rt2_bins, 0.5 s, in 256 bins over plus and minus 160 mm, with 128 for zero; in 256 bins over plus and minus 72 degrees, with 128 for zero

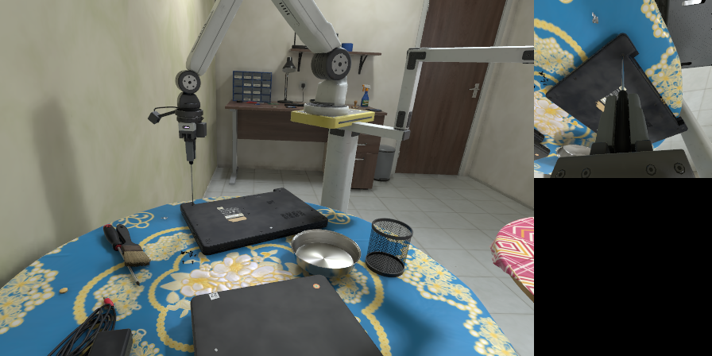R 498 -157 172, 0 0 -100, -74 -68 0, 11. Camera 924 524 401, -69 -64 -34, -69 72 4

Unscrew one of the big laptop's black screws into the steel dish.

0 129 128 139 128 128 129 255
